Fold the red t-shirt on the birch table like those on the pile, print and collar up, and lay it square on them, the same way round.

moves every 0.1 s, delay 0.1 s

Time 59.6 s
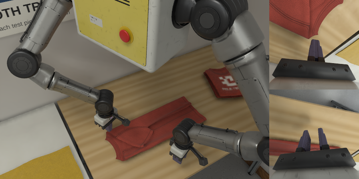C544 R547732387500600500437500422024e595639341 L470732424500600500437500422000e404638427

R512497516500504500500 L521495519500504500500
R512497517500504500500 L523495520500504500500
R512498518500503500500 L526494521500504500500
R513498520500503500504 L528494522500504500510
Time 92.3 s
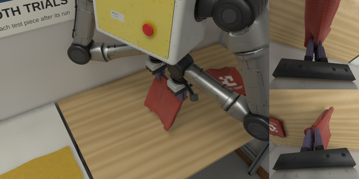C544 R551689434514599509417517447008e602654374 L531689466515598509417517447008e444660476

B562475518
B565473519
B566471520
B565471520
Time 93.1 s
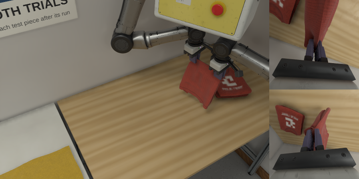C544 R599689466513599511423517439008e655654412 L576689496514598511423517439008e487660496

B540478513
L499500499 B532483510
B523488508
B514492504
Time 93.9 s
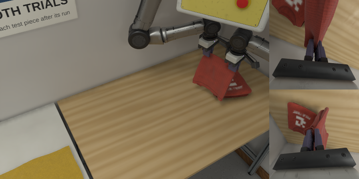C544 R616689478513599511425517436008e677654428 L591689507513598511425517436008e506660505

hold
hold
hold
hold
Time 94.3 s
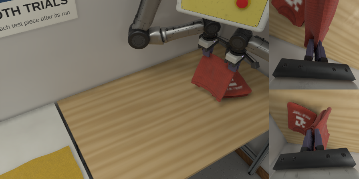C544 R616689478513599511425517436008e677654428 L591689507513598511425517436008e505660505

hold
hold
hold
hold
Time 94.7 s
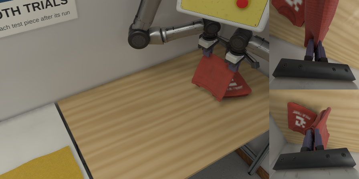C544 R616689478513599511425517436008e677654428 L592689507513598511425517436008e505660505

hold
hold
hold
hold
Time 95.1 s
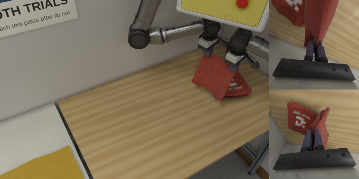C544 R616689478513599511425517436008e677654428 L592689507513598511425517436008e505660505

hold
hold
hold
hold
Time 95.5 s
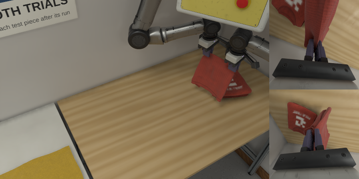C544 R616689478513599511425517436008e677654428 L592689507513598511425517436008e505660505

R502500504501499499500 L501500502500499499500
R505500508501497499500 L501500505501497499500
R507500512501496498500 L502500508502495499500
R508500513502495498500 L503500509502494498500
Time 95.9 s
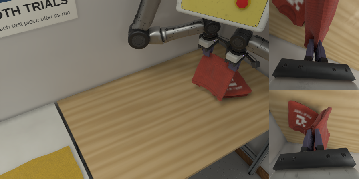C544 R617689480513598512427518434008e678654429 L592689508514598512427518434008e505660505

R509500515502493498500 L503500510502494498500
R510500518502492498500 L503500511502493498500
R511500521503492497500 L504500513503492497500
R512500522503491497500 L504500514503491497500
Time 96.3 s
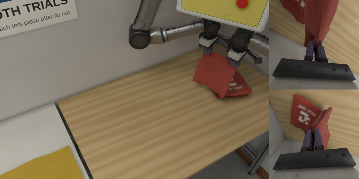C544 R621689487515597516434522428008e681653434 L593689512515597516434522428008e506660505

R513500524503490497500 L504500515503490497500
R514500526504490497500 L506500515503489497500
R514500528504489498500 L506500516504488497500
R514500529504488498500 L506500517505488497500
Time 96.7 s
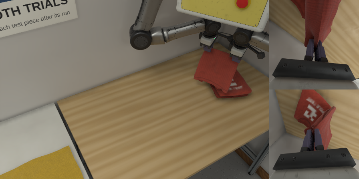C544 R626689497516596524446529421008e685651440 L595689518516596523446528421008e507660504

R515500531505488497500 L506500518505488497500
R515500532505488497500e515489519 L507500518505488498500
R515500533505487498500e516487520 L507500518505487498500
R515500534505487498500 L508500518505487498500
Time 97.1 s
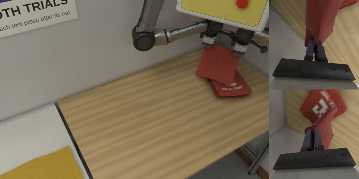C544 R632689510515594532461535415007e691647447 L597689526514594532461535415008e510661503

R514500533505487498500 L508500518505487498500
R513500533505487498500 L508500518505487498500
R513500533506487499500 L508500518506487498500
R512500533506487499500 L508500518506488498500
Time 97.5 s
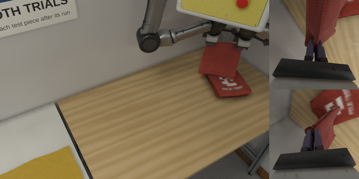C544 R637689524510591541478542412007e696642455 L601689533510591541478542412008e516663501

R511500532505488499500 L509500516505488499500
R510500531505488499500 L509499516505488499500
R510499530505489499500 L509499515505488499500
R509499528505489500500 L507500514505489500500
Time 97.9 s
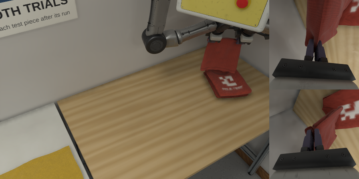C544 R641689538504587549494549413007e700638460 L604689540504587549494549413008e523664501

R508500526505490500500 L507500513504490500500
R508500524504490500500 L507500513504491500500
R507500523504491500500 L507500512504491500500
R506499521504492500500 L506500510504492500500
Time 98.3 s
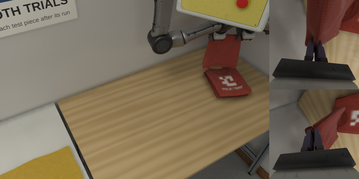C544 R645689548496584554506554416007e702634465 L607689546496584554505554416008e530665501

R504500517503493500500 L506500508503493500500
R504500515502494500500 L505500508502494500500
R504500513502495500500 L505499507502495500500
R503499510502496501500 L503500505502496500500
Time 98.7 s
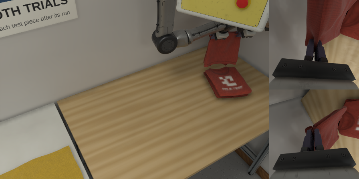C544 R646689556491582557513557419007e703632469 L609689550491582557513558419008e535665502

R501499506
hold
L500499501
hold
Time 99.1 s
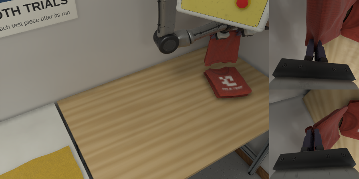C544 R647689558488581558515559420007e703631471 L610689550489581558515559420008e537665502

L500500500500499500500
hold
hold
hold
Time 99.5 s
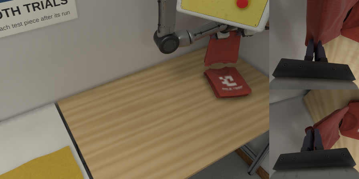C544 R647689558489581558515559420007e703631471 L610689550489581558515559421008e537665502

hold
hold
hold
hold
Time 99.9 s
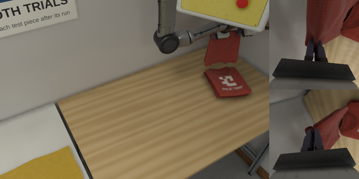C544 R647689558489581558515559420007e703631471 L610689550489581558515559421008e537665502

R499501505 L499500506
R498502511 L498501511
R498503514 L498503515
R498503513 L498504513
R499505511 L498505511
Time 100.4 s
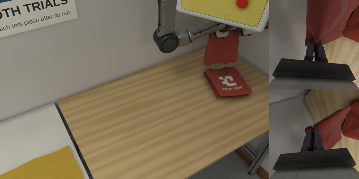C544 R646690561488581558515559420007e701631474 L609690554489581558515559421008e537665504

R498506511 L497506510
R499507507 L498507507
R499508504 L499508504
R500511501 L500511502
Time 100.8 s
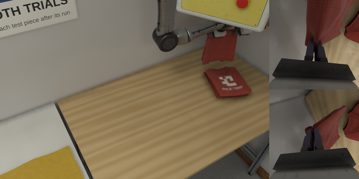C544 R645692565488581558515559420007e699632477 L608692558489581558515559421008e537665506

R500514501 L500514501
R500515500 L500515500
R500514499 L500513499
R500510496 L501509496
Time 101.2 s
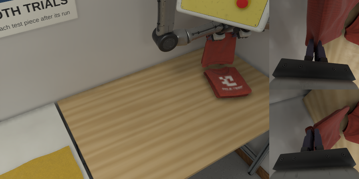C544 R645698566489581557515559420007e697634477 L608698559489581558515559421008e536665506

R501505492e503499496 L502506492
R503503486e506498492 L503504486
R504502483e507499487 L503502482
R504503480e507501483 L503502479
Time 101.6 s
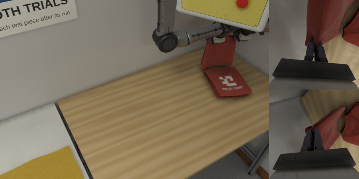C544 R646700563489581558515559420007e697634475 L609701556489581558515559421008e536665504

R504502479e507501482 L503502479
R504503480 L504503480
R503503481 L504503481
R503503482 L503503482
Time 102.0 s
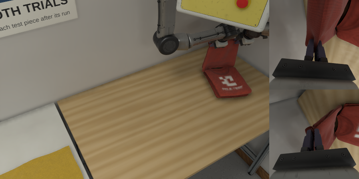C544 R647702554489581558515559420007e700635468 L611702547489581558515559421008e537665499

R503503482 L503503481499500500500
R504504481 L503504481
R504504481499500499500 L504504481
R504504482 L503504482
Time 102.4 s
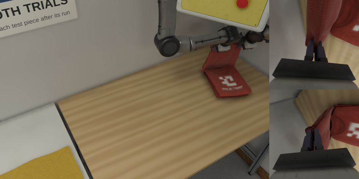C544 R649703547489581558515559420007e702635461 L612703540489581557515558420008e538664495

R503504483 L503504483
R503506482 L502506483
R503506483 L503506483
R503508484 L503507483
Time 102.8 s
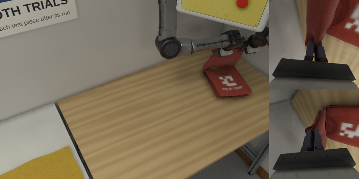C544 R650705539489582557515558420007e703635456 L613705532489581557515558420008e538664491

R503509485 L503509484
R502510485 L503510485
R502511485 L503511486
R503512485 L503512485
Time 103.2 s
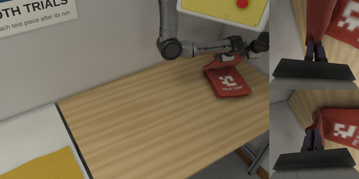C544 R651708533489582557515558420007e704636450 L615709526489581557515558420008e539663487

R503513486 L502513486
R503513487 L502513487
R502513488500499500500 L502513488
R502513488 L502513487
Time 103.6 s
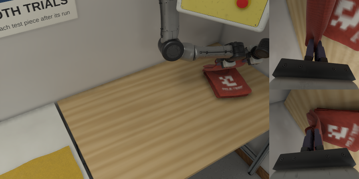C544 R653714527489582557515558420007e703637445 L616714520489581557515558420008e541663485

R502513488 L502512488
R502512488 L502512489
R502512489 L502512490
R502513490 L502512490
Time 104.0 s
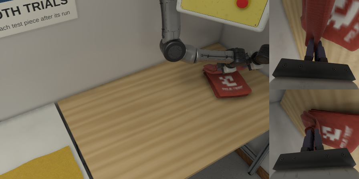C544 R653719522489582557515558420007e702638442 L617719515489581557515558420008e543662483

R502512491 L501512490499500499500
R501512491 L501512491
R502512491 L501512491
R501511492 L502512492
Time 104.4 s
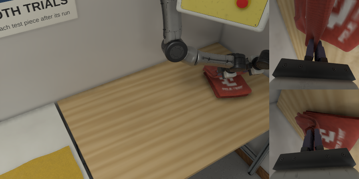C544 R654724518489582557516558420007e700639439 L617724511489582556515557420008e544662481

R502511493 L501511493
R501511494 L501510493
R501511494 L501510493e505500503
R501510493499500500500 L502510494e506501506
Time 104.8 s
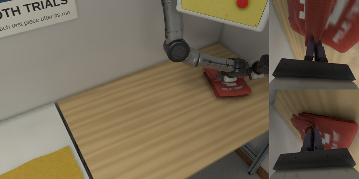C544 R655729516489582557515558420007e698641437 L618729508489582556516557420008e547662481

R501509494 L501510495e506501507
R501509495 L501509495e506501506
R500508495 L500508495e505500505
R501506497 L500505497e503500503
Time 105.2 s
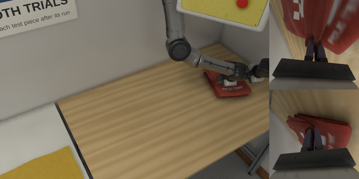C544 R655733513489582556515557419007e697642436 L619733506489582557516558420008e549662483

L501502499e502500502
hold
hold
hold
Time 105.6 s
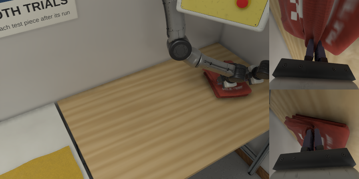C544 R656734512489582556515557419007e696643436 L619734505489582556516557420008e550662484

R500500498 L500501498499500500500
R501501496499500499500 L500501496e501501504
R501502495 L501502495498500500500e501501506
R501502495498500500500 L501502495e501501506
R501501495498500500500 L501502495498499499500
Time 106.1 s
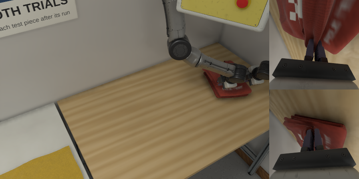C544 R656735511490583555515556419007e696643435 L619735504490583555515556419008e550662486

R501501495 L501502495498499499500
R500503495498499499500 L501502496497500499500
R500504496496499499500 L500503496496500500500
R501504497496500499500 L500504496496500500500
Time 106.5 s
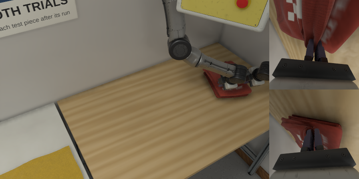C544 R656736509490584553516554417007e697642435 L619735502490585553516553417008e550662486

R501504497496500499500 L501505496496499499500
hold
R500501499499500500500
hold
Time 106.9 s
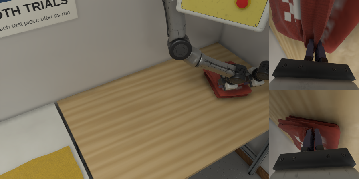C544 R656737509491586549517550415007e697642437 L620737501490586549517550415008e550662486

hold
R500501499500500500523 L499501499500501500522
hold
L499501498499500500500
R500500499
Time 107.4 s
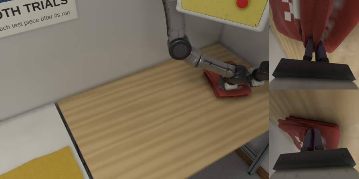C544 R656737508490586550516550415009e697642437 L619737501491586550516551415017e550662486

hold
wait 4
R500500500
L501500499
R501500499
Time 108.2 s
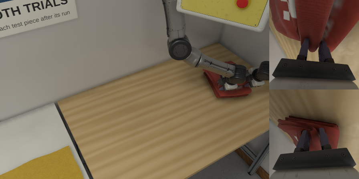C544 R656737508490586549516550415030e697642437 L619737501491587549516550415030e550662486

R501499498499500500500 L501499498
R501497496498500500500 L500497497498500500500
R500495495497500499500 L501495495497500500500
R501494494497500499500 L501494494497500499500
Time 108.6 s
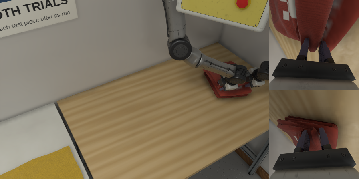C544 R657736507490587548516549414030e698641437 L620736500491587548516549414030e550662485

R501494494497500500500 L501494494497500499500
R502494494497500500500 L500494494497500500500
R501494495497500499500 L501495495497500500500
R501494495497500499500 L501495495497500499500
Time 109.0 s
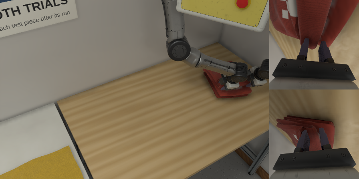C544 R657734505491589544516545412030e700639437 L620734498491589544517545412030e549662484

R500495495496500499500 L501494495496500499500
R501493496494500499500 L501492496494500499500
R501492497493500499500 L501492497493500499500
R501492498492500499500 L500492498493500499500
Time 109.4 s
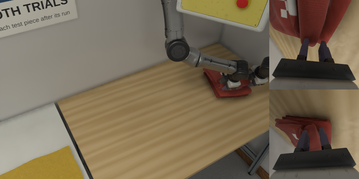C544 R657731503493592539517540410030e703637438 L621731495493592539517539410030e547662483

R500492497492500499500 L500492497492500499500
R500492497492500499500 L500492497492500498500
R501492497492500499500 L501492497492500498500
R501492497492500498500 L501492497492500499500
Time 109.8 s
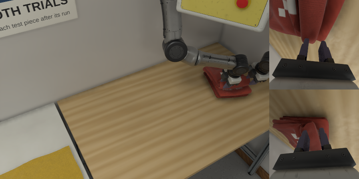C544 R658728502494596529518529406030e705634441 L621728495495596528518529406030e544662482

R500492499492500498500 L500492499492500499500
R499492502491500498500 L499492502492500499500
R499492505490499499500e503496520 L499493504491500499500
R499492505490500499500e503496521 L499493505490500498500
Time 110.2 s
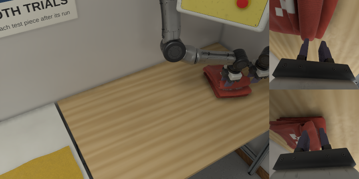C544 R658725501497598517518518403030e707633445 L621724494497598517519517403030e542662482

R500492505490500498500 L500492505490500498500
R498492505490500498500 L499492505491500498500
R499494504492500499500 L500493504493500499500
hold
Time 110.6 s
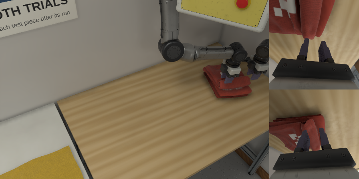C544 R657721503499600503519503402030e707631454 L621721496500600503519503402030e541663484

hold
R500500499
hold
R499500503500500500470 L500500503500500500470
